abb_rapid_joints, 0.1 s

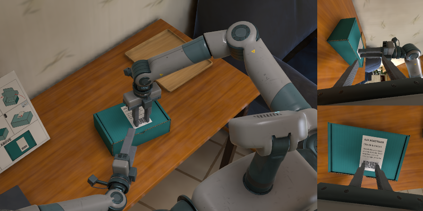R joints 98 12 -116 87 -80 66 71, 630 -16 90, 1 0 -100, 0 -100 0, 34. L joints 67 52 -117 136 130 54 -157, 525 79 154, 76 -65 -10, 13 0 99, 80. Torso joints 699. Base. Camera -269 496 1420, 54 -35 -77, -50 -87 5
T_ROB_R: MoveAbsJ [98.3,12.0,-116.3,87.0,-80.5,65.9,71.4], vmax, fine, tool0;
T_ROB_R: g_MoveTo 34.4;
T_ROB_L: MoveAbsJ [67.0,51.9,-116.9,135.6,129.5,54.2,-157.2], vmax, fine, tool0;
T_ROB_L: g_MoveTo 80.0;
Set_torso [698.7];
Set_base [0.0,0.0,0.0];

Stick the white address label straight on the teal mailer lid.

T_ROB_R: MoveAbsJ [99.3,12.3,-115.8,87.6,-79.8,66.7,71.3], vmax, fine, tool0;
T_ROB_R: g_MoveTo 74.4;
T_ROB_L: MoveAbsJ [67.0,51.9,-116.9,135.6,129.6,54.2,-157.2], vmax, fine, tool0;
Set_base [-0.1,0.1,0.0];
